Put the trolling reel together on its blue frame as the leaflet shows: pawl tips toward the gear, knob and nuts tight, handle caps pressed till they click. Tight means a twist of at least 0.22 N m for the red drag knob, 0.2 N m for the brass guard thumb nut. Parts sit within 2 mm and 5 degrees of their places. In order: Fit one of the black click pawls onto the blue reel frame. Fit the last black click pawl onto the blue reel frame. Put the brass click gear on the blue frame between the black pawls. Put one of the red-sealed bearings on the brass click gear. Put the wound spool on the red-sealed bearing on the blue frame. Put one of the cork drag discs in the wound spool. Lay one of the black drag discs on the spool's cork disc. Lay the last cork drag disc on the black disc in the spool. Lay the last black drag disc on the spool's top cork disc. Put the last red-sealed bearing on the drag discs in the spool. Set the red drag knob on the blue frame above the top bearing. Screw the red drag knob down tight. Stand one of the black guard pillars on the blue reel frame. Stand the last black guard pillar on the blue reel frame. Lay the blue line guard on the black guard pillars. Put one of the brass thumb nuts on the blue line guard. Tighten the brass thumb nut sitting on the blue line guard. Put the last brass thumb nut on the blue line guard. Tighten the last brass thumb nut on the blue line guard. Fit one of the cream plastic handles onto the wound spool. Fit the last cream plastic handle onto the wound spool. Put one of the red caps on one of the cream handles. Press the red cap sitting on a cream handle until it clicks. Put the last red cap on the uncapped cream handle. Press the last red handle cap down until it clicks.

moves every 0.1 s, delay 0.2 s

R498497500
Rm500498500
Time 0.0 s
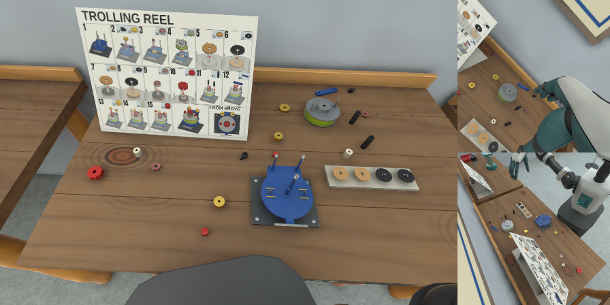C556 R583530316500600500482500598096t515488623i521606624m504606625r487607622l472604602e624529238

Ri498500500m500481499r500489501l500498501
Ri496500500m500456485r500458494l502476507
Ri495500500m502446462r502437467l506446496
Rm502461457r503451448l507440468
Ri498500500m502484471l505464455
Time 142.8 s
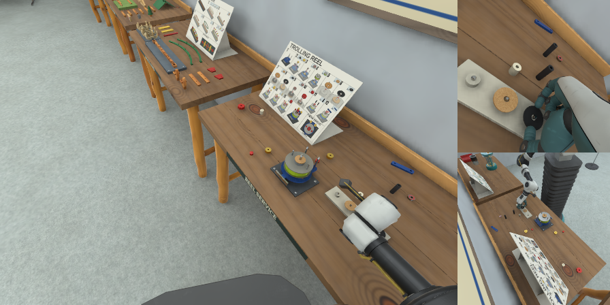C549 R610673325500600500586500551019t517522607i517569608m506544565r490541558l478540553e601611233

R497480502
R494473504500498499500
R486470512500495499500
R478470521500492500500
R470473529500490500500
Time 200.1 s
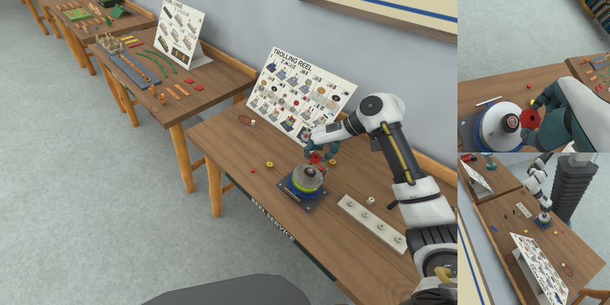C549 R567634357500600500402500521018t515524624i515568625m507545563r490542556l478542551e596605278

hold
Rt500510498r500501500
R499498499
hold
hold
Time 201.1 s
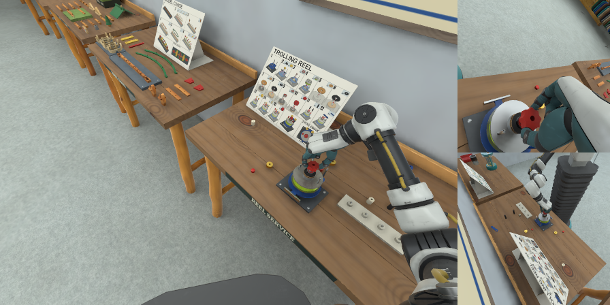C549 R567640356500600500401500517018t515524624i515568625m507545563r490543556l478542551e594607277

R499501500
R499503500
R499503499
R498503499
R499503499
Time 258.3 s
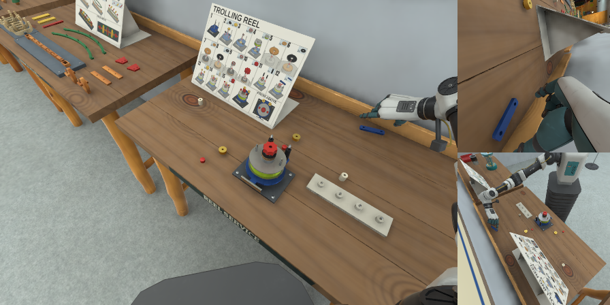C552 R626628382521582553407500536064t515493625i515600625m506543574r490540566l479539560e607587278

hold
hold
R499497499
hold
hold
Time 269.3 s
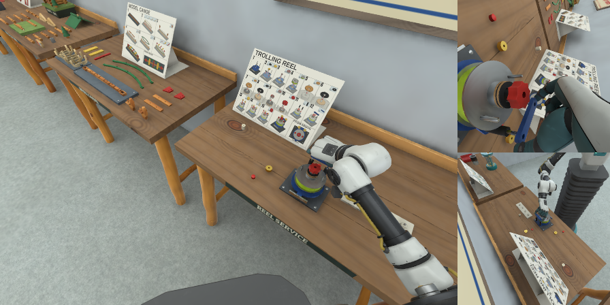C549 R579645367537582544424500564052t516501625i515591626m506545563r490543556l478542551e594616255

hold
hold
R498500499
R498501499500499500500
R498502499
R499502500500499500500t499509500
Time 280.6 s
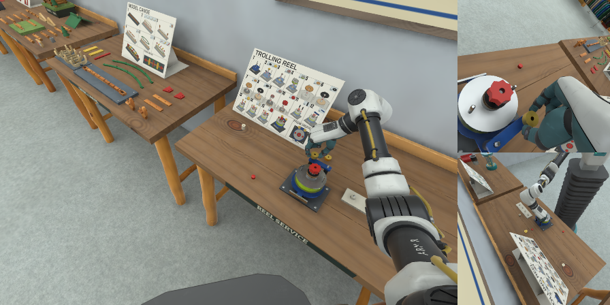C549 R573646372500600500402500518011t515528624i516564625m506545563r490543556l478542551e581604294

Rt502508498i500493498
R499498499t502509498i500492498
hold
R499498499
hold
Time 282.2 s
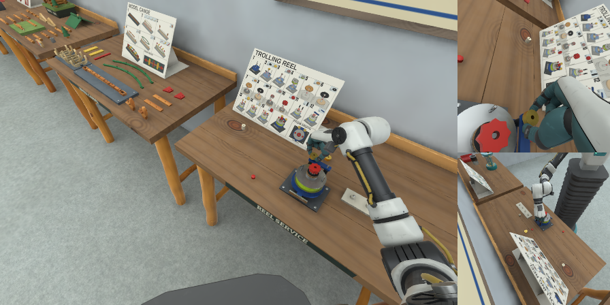C549 R573647372500600500470500595009t515531624i515565625m506545563r490543556l478542551e583618272

R499498499500557499500
R499498499500553499500
R498498499500534498500
R499498499500514498500
R499498498500503499500
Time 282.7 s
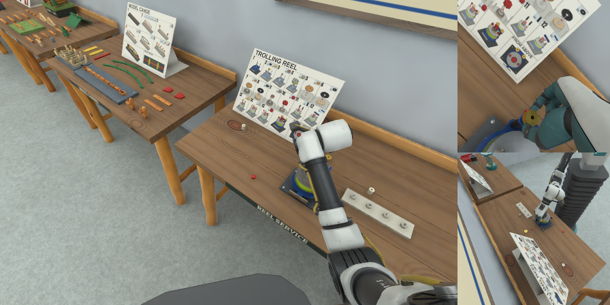C549 R574647372499600500553501585009t515530624i515564625m506545563r490543556l478542551e562626275

Rt502509498i501490498
R499498499t501504499i500494499
R499498499500488500500t500502499i500497499
R499499499500469500500t499500500i500500499
R499498498500468500500t500498500i500502500
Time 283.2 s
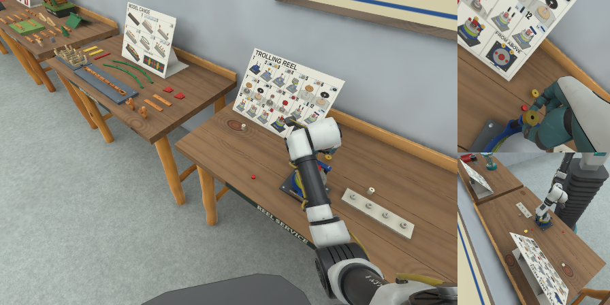C549 R574647372500600500562500578010t515530624i515565625m506545563r490543556l478542551e559626276

R499498498500483500500t500496500i501504500
R499498499t500491500i501508500m500499503r500499502l500499502
R498498500500499500500i500508500m500499507r500499503l500499503
Ri499504500m500498507r500500505l501497504
Rm500500506r500500505l501499505
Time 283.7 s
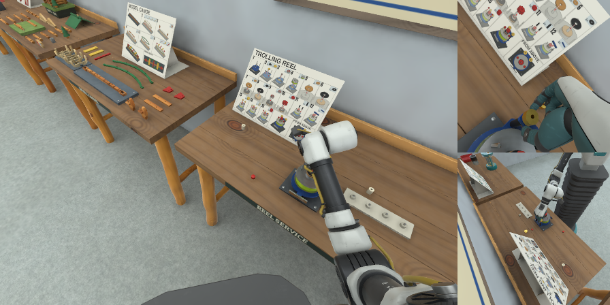C549 R573647372500600500533500594018t515525624i516570625m506544564r490542556l478541551e567625273

R501498501m500500504r500499503
R504498507m500501503r500500502l500500503
R504498513r500500502
R499498513l500500502
R493497511m500500501r500500502
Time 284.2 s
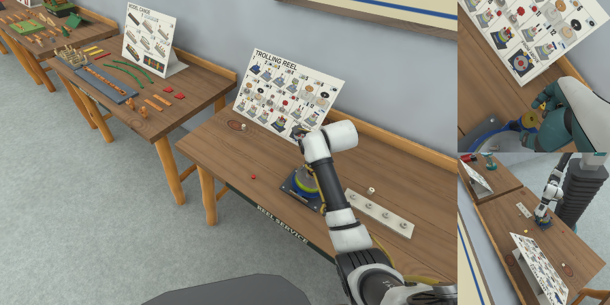C549 R575647374500600500533500594025t515519624i515575625m506543573r490541563l478539558e568624276

R493498511t501507500
R497498512t501508500r500499501
R503498512t501511499
R508498510t500514499r500499501
R512499506t497515499
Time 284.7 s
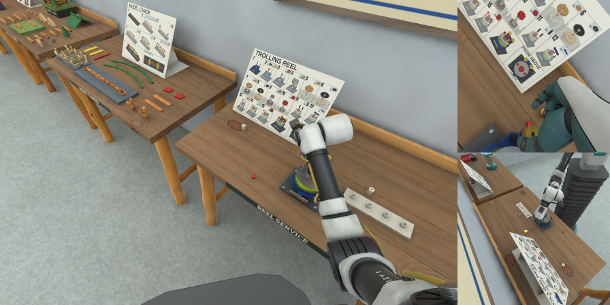C549 R573647380500600499533501594033t517511625i515575625m506543574r490541565l478539559e564623281

R513499502t494511499
R514499496t491508499
R510498490t491501499
R505498487t495497500
R500498487t497494501
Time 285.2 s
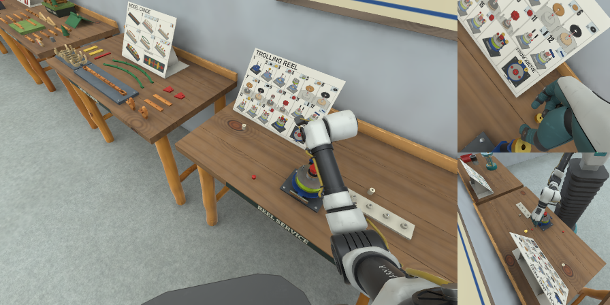C549 R578647382500600500533500594016t516528623i515575625m506543574r490540566l478539559e567621281

R495498488t500493501
R491499490t502492501
R488499493t504491501
R486499498t505492501
R486499503t507495501
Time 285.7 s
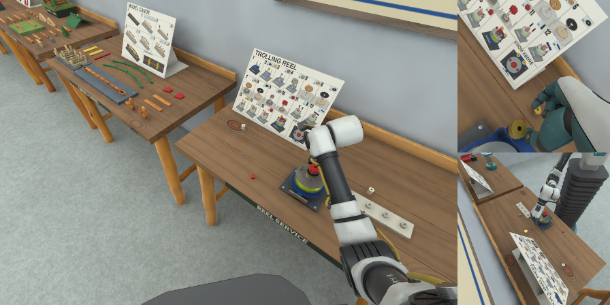C549 R578647376501600500533500594021t510523623i515575625m506543574r490540566l478539559e569623276

R488498507t509498501
R492498511t509502500
R497498513t507506500
R503499512t502507500
R507498509t499508500
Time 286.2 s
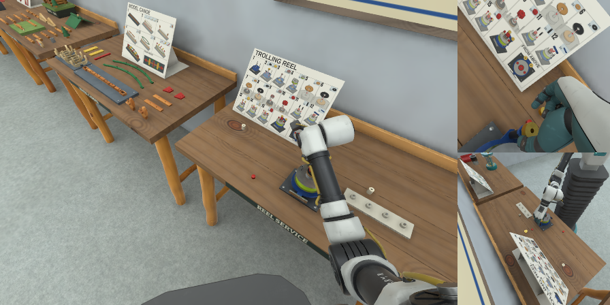C549 R573647379500600500533500595031t519513625i515575625m506543574r490540566l478539559e564623280

R511498504t497507499
R512498500t495505499
R512498496
R511499491t490501500
R507499487t488497500
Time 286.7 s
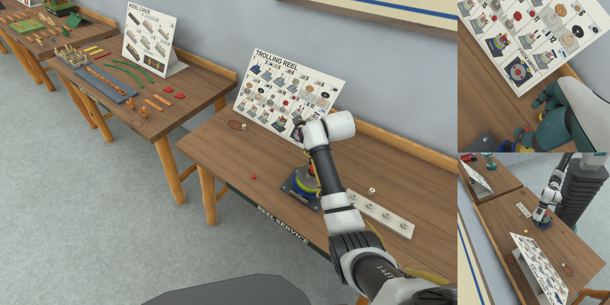C549 R577647382500600500533500594021t524523624i515575625m506543574r490540566l478539559e567621281

R502500485t489493501
R495501485t492489501
R491500488t496488502
R488499493t500490501
R488498497t502495501
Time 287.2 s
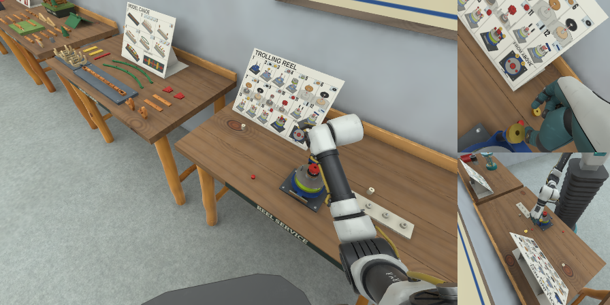C549 R579647377500600500533500594019t510525623i515575625m506543574r490540566l478539559e570622277

R492499499t504498500
Rt505500500
Rt505502500
Rt505503500
Rt505505500
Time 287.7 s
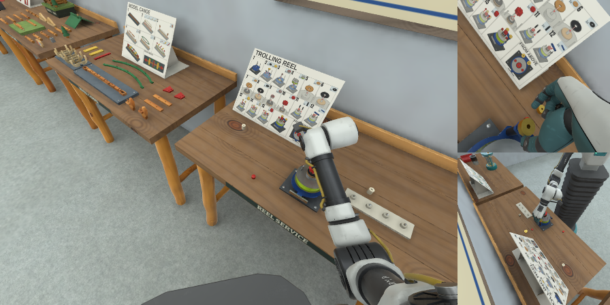C549 R575647376500600500533500594030t511514624i515575625m506543574r490540566l478539559e568624276

R496498502t505506500
R492498505t505507500
R491498509t505508500
R494498512t505509500
R500498513t503511499
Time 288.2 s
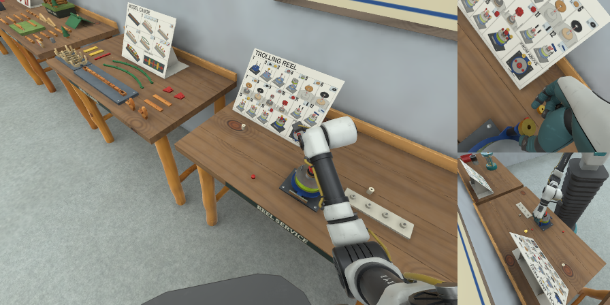C549 R574647376500600500533500595031t514513625i515575625m506543574r490540566l478539559e566624277

R505498512t500512499
R510499508
R513498503t496507499
R513498497t494503499
R511498492t492499500
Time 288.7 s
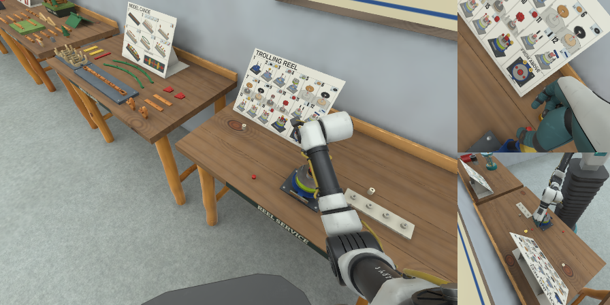C549 R575647382500600500533500594020t521524624i515575625m506543574r490540566l478539559e566621282

R507499489t492496500
R504499486t493493501
R498500486t495490501
R494500487t498488501
R490500491t501488502
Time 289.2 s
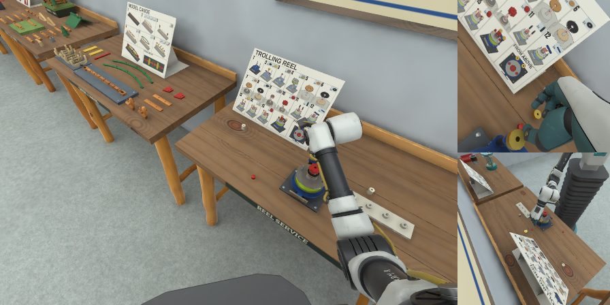C549 R579647379500600500533500594015t514529623i515575625m506543574r490540566l478539559e569622279

R487499494t503490501
R486499500t505494501
R488499504t506498501
R491499509t505501500
R496498511t504504500
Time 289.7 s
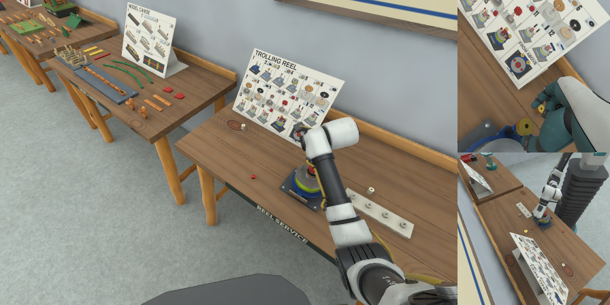C549 R575647376500600500533500594031t512513624i515575625m506543574r490540566l478539559e566624277

R501498511t503507500
R505498510t501509500
R509499507t499512499
R512498504t496512499
R514498498t493511499
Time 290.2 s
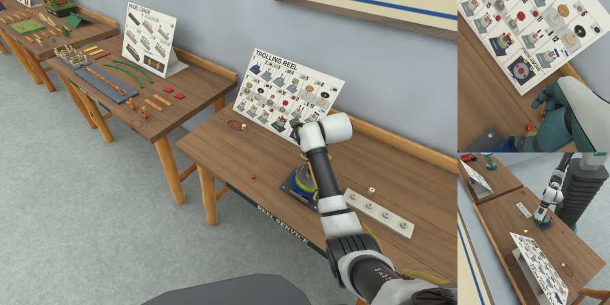C549 R574648381500600500533500594032t521512625i515575625m506543574r490540566l478539559e565622282

R514499493t490507499
R510500488t489501500
R504500485t490496500
R498500485t493493501
R493499487t497492501
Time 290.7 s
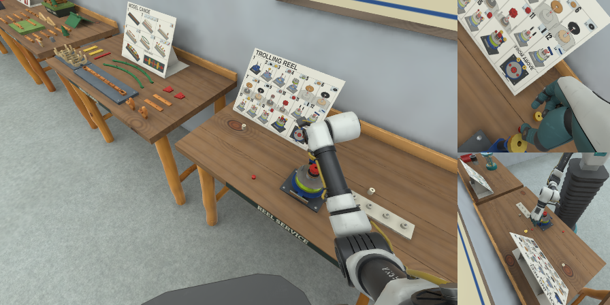C549 R579647380500600500533500594015t515529623i515575625m506543574r490540566l478539559e569622279

R490498491t500492501
R488498496t503494501
R490499499t504496501
R494499500t507498501
Rt508500500
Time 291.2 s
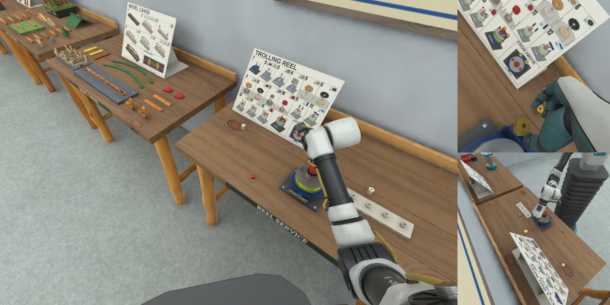C549 R576648376500600500533500595026t508518624i515575625m506543574r490540566l478539559e568624276

Rt508502500
Rt507504500
R498498500t507505500
R495498503t506506500
R492498506t505507499
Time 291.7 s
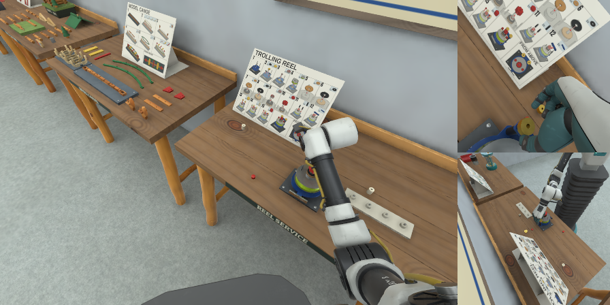C549 R575648376500600500533500595030t514514625i515575625m506543574r490540566l478539559e567624276

R493498510t504508499
R497498512t502509499
R502498512t500509499
R506498511t498509499
R511499507t496508499
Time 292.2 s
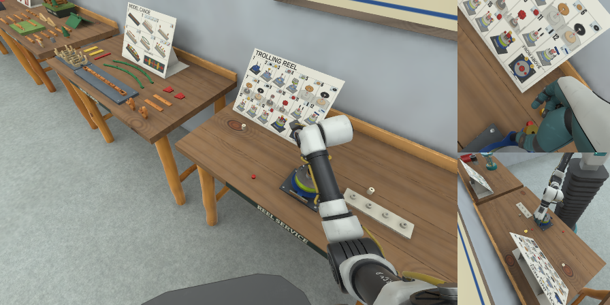C549 R573648379500600500533500595028t520516624i515575625m506543574r490540566l478539559e564623279

R513498503t494505499
R513498497t493502500
R512499492t492498500
R508499488t492495501
R504499485t493492501
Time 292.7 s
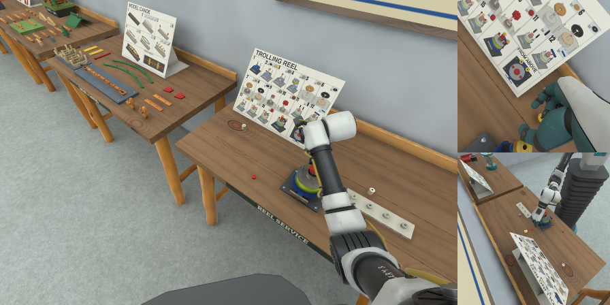C549 R577648382500600500533500594017t520527623i515575625m506543574r490540566l478539559e567621281

R497500486t495489502
R493500488t498488502
R489499492t501489501
R487499496t504493501
R488499501t505496500
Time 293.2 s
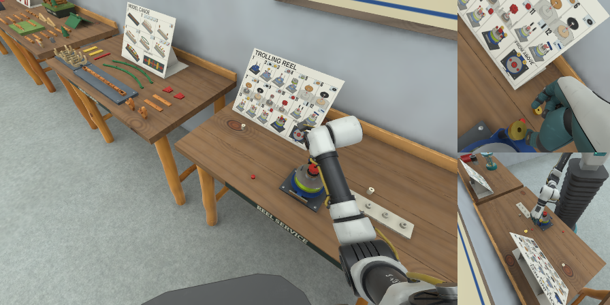C549 R578648376500600500533500594025t509519624i515575625m506543574r490540566l478539559e569623276

R489499505t506500500
R493498509t505503500
R497498511t504506500
R502498511t502507500
R506498510t501510499
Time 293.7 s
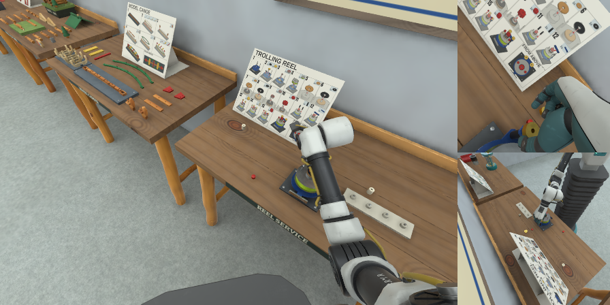C549 R573648378500600500533500594033t516511625i515575625m506543574r490540566l478539559e564623279

R510498507t499512499
R513498503t495513499
R514499498t492510499
R513499492
R508500487t489500500
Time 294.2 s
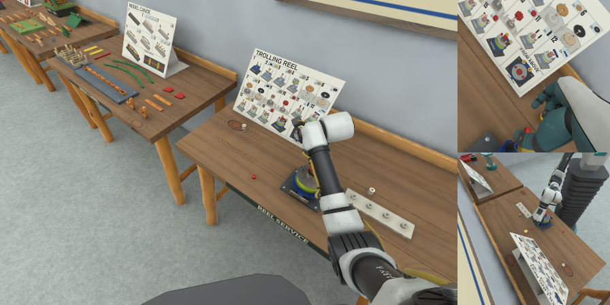C549 R577648382500600500533500594022t523522624i515575625m506543574r490540566l478539559e567621281

R504500485t491495501
R498500485t493491501
R493499488t497490501
R489499492t501491501
R487499496t503494501
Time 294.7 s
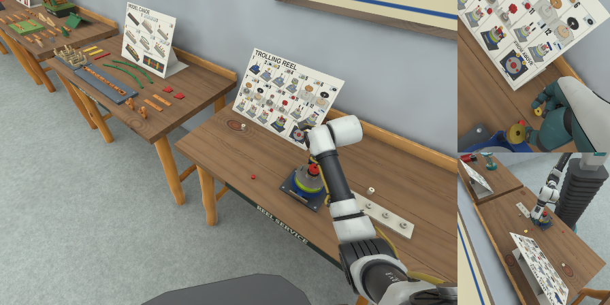C549 R579648377500600500533500594020t509525623i515575625m506543574r490540566l478539559e569623277

R488499493t505496501
R491499487t506499500
R495499488t504501500
Rt502503500
hold
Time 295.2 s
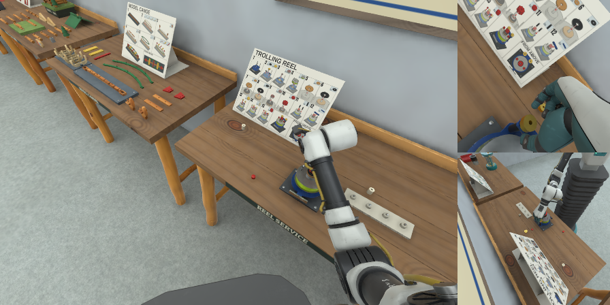C549 R574648373500600500533500594028t513516625i515575625m506543574r490540566l478539559e568625274

hold
hold
Rt500509500i500491500
R498497499t500512500i500489500
Rt500512500i501488500
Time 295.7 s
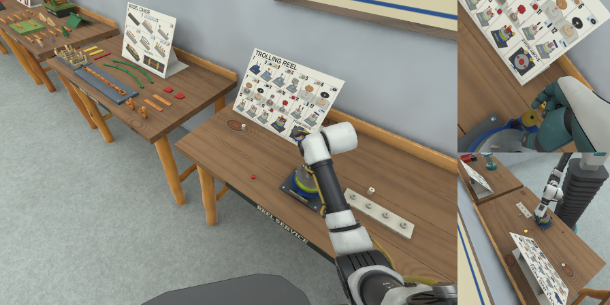C549 R574648372500600500533500594025t515519625i515574625m506543574r490540566l478539559e568625273

Rt501504499i501496499
Rt501513496i502486496m500500498r500500498l501500498
R499498500500501500500t503524491i504476491m500500497r500500497
R499498500500505500500t503528489i505473489m500500497l501500497
R499498499500509500500t503529488i505472488m500500497r500500497
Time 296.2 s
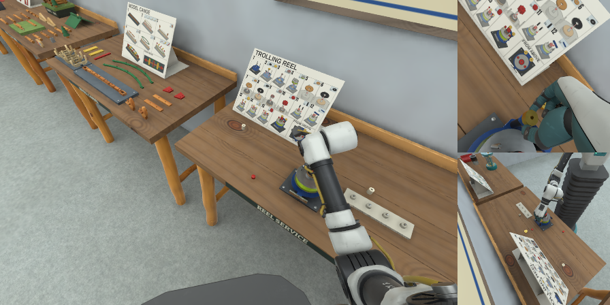C549 R574648372500600500533500594010t515529624i515565625m506544573r490540565l479539558e568625273

R499498499500512500500m500500497r500500497l500500498
R499497499500513500500m500500497l500500498
R499497499500513500500t504528489m500500497r500500497l500501498
R500498499500513500500
R500498499500513500500t506528489m500500497r499501497l500501498
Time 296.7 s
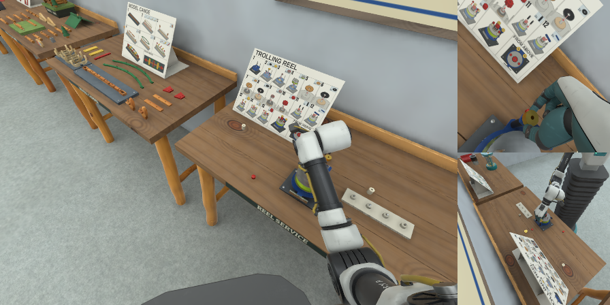C549 R574648372500600500549500587008t513531624i515564625m506544568r491540561l479540555e562626275

R500497499500513499500
R499497499500513499500m500500497l500501498
R499498499500512500500
R499498499500512500500t507528489m500501498r500501499
R500497499500513500500
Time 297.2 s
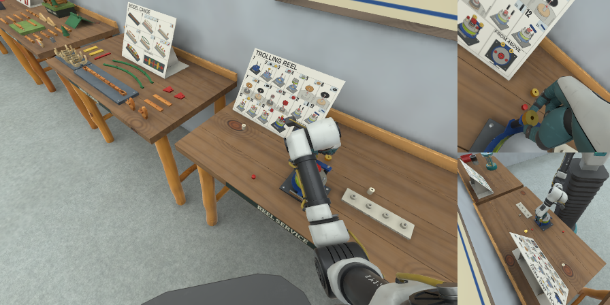C549 R574648372500600500566500575008t513530624i515563625m506544564r490541557l478541552e557626277

R500498499500513500500
R499498499500513500500r500502499l500500499
R499498499500513499500
R499497499500513499500
R499497499500513500500
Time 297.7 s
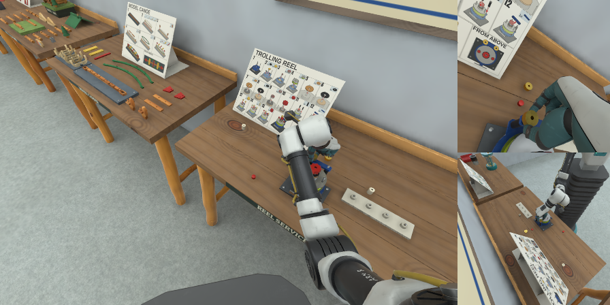C549 R574648372500600500582500557009t513530624i515563625m506545562r490543556l478542551e552625282

R500498499500512500500
R500498499500513500500
R499497499500513500500t509529488i505474489
R499498499500513500500
R499497499500512500500
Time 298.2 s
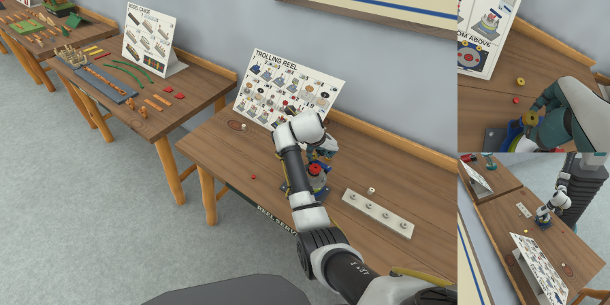C549 R574648372500600500592500539009t512530624i515563625m506545562r490543556l478542551e549623285

R499497499500509500500
R499498499500506500500
R499497499500505500500
R500497499500505500500t511529488
R500498499500505500500
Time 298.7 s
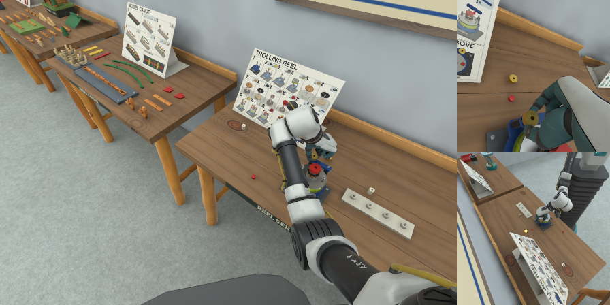C549 R574648372500600500597500522009t512531624i515563625m506545562r490543556l478542551e546621288

R499498499500505500500
R499497499500504500500
R499498499500504500500
R499498499500505500500
R499497499500505500500
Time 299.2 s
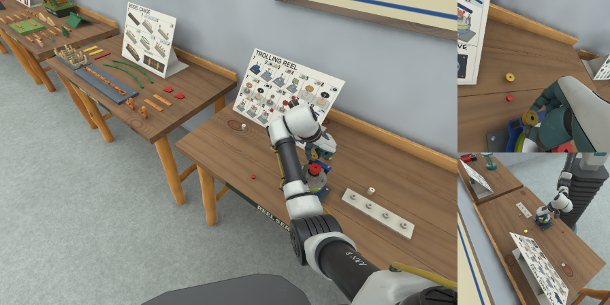C549 R574648372500600500599500515009t513530624i515563625m506545562r490543556l478542551e546620290

R499497499500505500500
R499498499500504500500
R499498499500504499500
R499497499500505500500
R500497499500505500500
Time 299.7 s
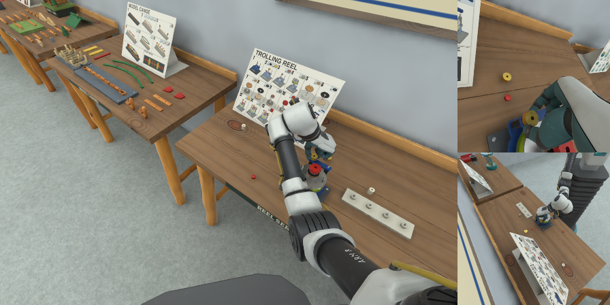C549 R574648372500600500600500507009t513530624i516563625m506545562r490543556l478542551e545618292

R500498499500505500500
R499498498500505500500
R499498499501505500500
R500498499500508500500t511529488
R499497499500511500500
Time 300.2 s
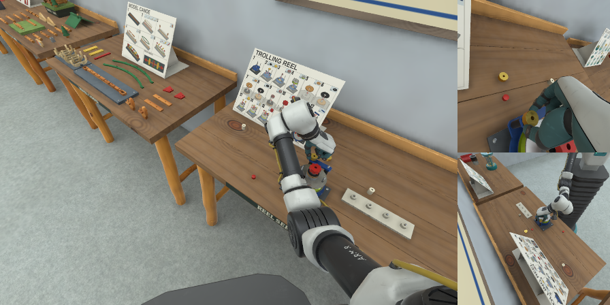C549 R574648372500600500600500499008t513531624i516563625m506545562r490543556l478542551e544617294

R499497499500513500500
R499498499500512500500
R499498498500508500500
hold
hold
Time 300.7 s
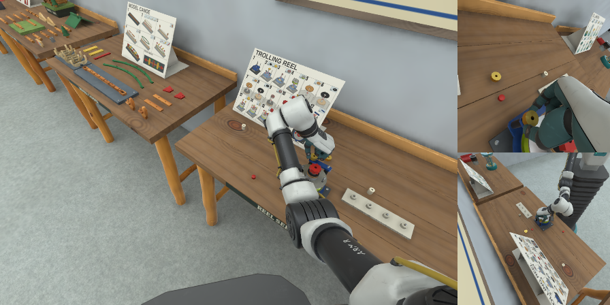C549 R574648372500600500598500482009t514531624i516563625m506545562r490543556l478542551e543614297

R500498499500501500500
hold
Rt506515496i501487496
Rt500501500i500500501
Rt500498500i500502500
R499498498t501496500i500504500
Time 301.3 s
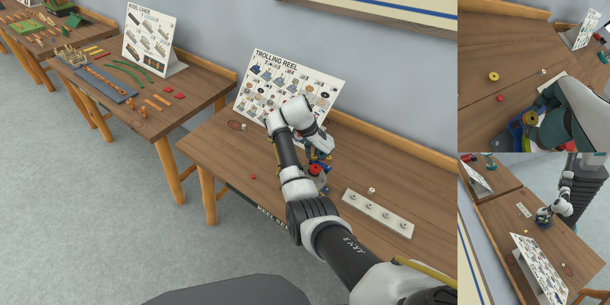C549 R574648372500600500598500480010t513529624i516564625m506545562r490543556l478542551e543614298

Rt502494500i500506500m500499503r500499502l500499501
Rt502495500i499505500m500499507r500496504l501498505
Rt501498500i499502500m500498507r500499505l500499504
Rm500500506r500499503l500499503
R499498499500490500500m500500505r500501504l501499504
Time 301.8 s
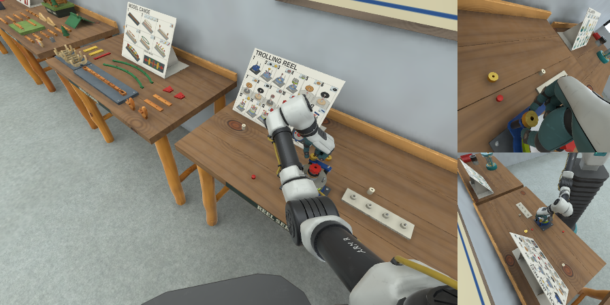C549 R574648372500600500598500479019t514523624i515570625m506543569r490541560l478540554e543614298

R499498499500471500500m500500502l501499504
R500499498500457500500m500500502r500501503l501500503
R500498498501451500500r500500502
R500498499501451500500l500500501
R499498499501450499500r500499501
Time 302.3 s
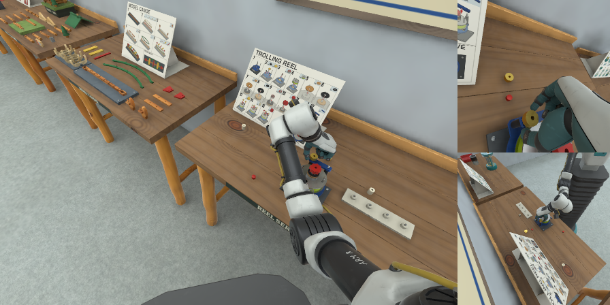C549 R574648372499600500595501530018t514523624i515570625m507543573r490542564l479539559e548622287

R499498499500450500500
R499498499500451500500r500499501
R499498499501462500500
R499498499501480500500
R498498499500494501500
